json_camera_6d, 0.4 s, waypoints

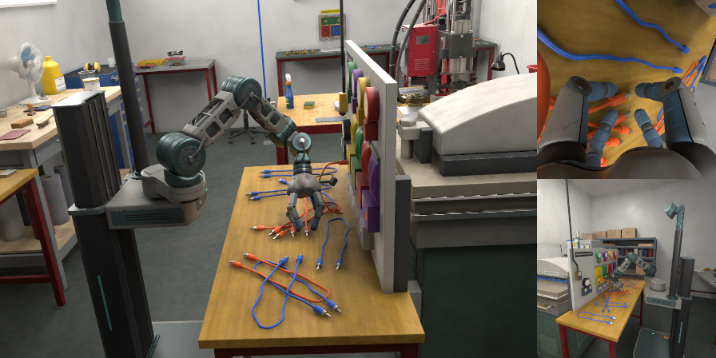R 118 140 1532, 5 95 -30, -72 -18 -67, 46, tips 0 -33 157, 31 0 157, 0 32 157, -34 0 158. Base. Camera 1522, -7 -93 -36
{"arm": {"position": [0.118, 0.140, 1.532], "rotation": [0.696, -0.248, -0.674, -0.717, -0.177, -0.674], "gripper": 0.046, "thumb": [0.000, -0.033, 0.157], "index": [0.031, 0.000, 0.157], "middle": [0.000, 0.032, 0.157], "ring": [-0.034, 0.000, 0.158]}, "base": [0.000, 0.000, 0.000]}

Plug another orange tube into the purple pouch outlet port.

{"arm": {"position": [0.119, 0.141, 1.534], "rotation": [0.688, -0.251, -0.681, -0.722, -0.140, -0.677], "gripper": 0.024, "thumb": [0.000, -0.022, 0.153], "index": [0.014, 0.000, 0.150], "middle": [0.000, 0.013, 0.150], "ring": [-0.015, 0.000, 0.150]}, "base": [0.000, 0.000, 0.000]}
